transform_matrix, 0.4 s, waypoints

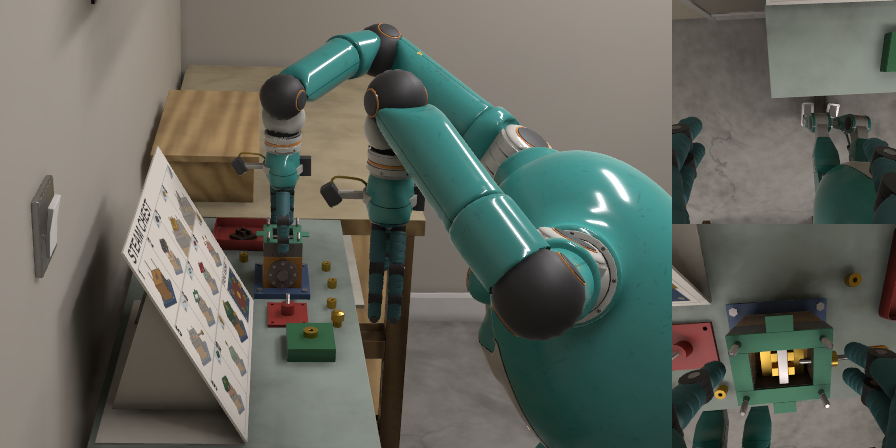R 478 -156 96, -2 -6 -100, 10 -99 6, 97, tips 0 -57 146, 12 57 146, -12 57 147. L 316 309 220, 0 -1 -100, 0 -100 1, 126, tips 0 75 145, 12 -74 147, -12 -74 147. Camera 350 1574 792, 2 -93 -36, -100 -4 4
right matrix: 0.995 0.097 -0.018 0.478 0.096 -0.993 -0.063 -0.156 -0.024 0.061 -0.998 0.096; gripper: 0.097; thumb: 0.000 -0.057 0.146; index: 0.012 0.057 0.146; middle: -0.012 0.057 0.147
left matrix: 1.000 0.001 0.001 0.316 0.001 -1.000 -0.007 0.309 0.001 0.007 -1.000 0.220; gripper: 0.126; thumb: 0.000 0.075 0.145; index: 0.012 -0.074 0.147; middle: -0.012 -0.074 0.147

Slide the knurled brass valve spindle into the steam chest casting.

right matrix: 0.995 0.097 -0.018 0.478 0.096 -0.993 -0.063 -0.155 -0.024 0.061 -0.998 0.135; gripper: 0.096; thumb: 0.000 -0.058 0.145; index: 0.012 0.057 0.147
left matrix: 1.000 0.001 0.001 0.316 0.001 -1.000 -0.007 0.310 0.001 0.007 -1.000 0.220
